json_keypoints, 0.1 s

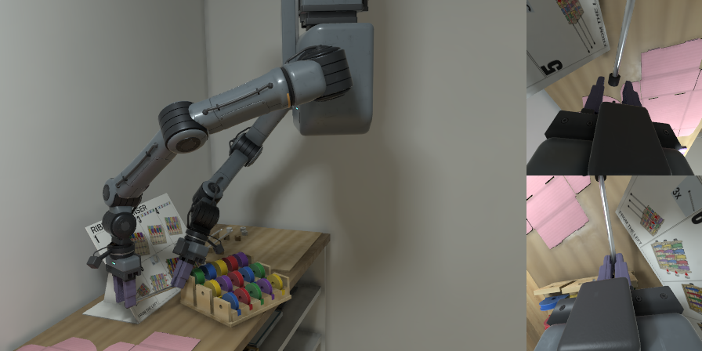R 434 21 86, 38 36 -85, 69 -72 0, 9. L 555 138 94, 0 0 -100, -69 72 0, 36. Base. Camera 205 1434 677, -2 -98 -20, -100 2 -3
{"right": {"points": [388.2, -22.4, 188.6, 424.0, 31.5, 86.5, 444.0, 10.5, 86.5]}, "left": {"points": [554.7, 137.9, 214.2, 535.3, 158.1, 94.3, 573.8, 117.8, 94.2]}, "base": [0.0, 0.0, 0.000]}

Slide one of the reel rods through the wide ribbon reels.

{"right": {"points": [387.1, -23.3, 185.7, 425.7, 27.3, 83.4, 439.8, 12.6, 83.5]}, "left": {"points": [554.7, 137.5, 206.7, 547.7, 144.8, 86.7, 561.5, 130.3, 86.7]}}
